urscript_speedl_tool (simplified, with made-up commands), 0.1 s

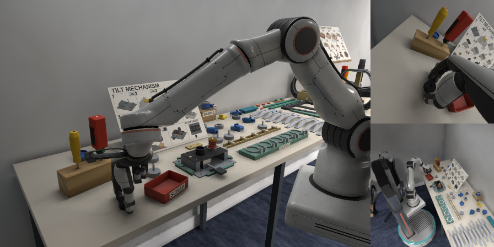R -169 454 665, 1 100 -1, -41 1 91, 51, tips 21 30 177, 34 102 178, 9 102 178, -14 58 83, -31 57 75. Base. Camera 476, 0 31 95, 100 -1 0

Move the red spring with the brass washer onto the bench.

speedl(in_tool([0.000, 0.000, 0.000, 0.00, 0.00, 0.00]), a=5)
rq_move(154)
set_thumb([0.000, 0.000, 0.000])
set_index([-0.010, 0.003, 0.000])
set_middle([0.000, 0.000, 0.000])
set_ring([0.003, -0.010, -0.003])
set_little([0.000, -0.013, 0.004])
set_base([0.000, 0.000, 0.00])
